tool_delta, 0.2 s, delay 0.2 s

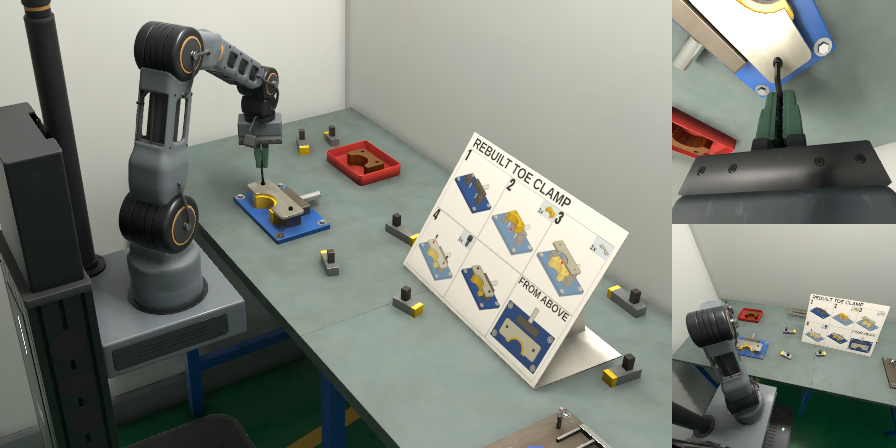R -168 890 1766, 0 100 1, -100 0 -6, 4. Base. Camera 985, 0 51 86, 100 0 0

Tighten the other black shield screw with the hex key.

R504490501500499537497 B500500500
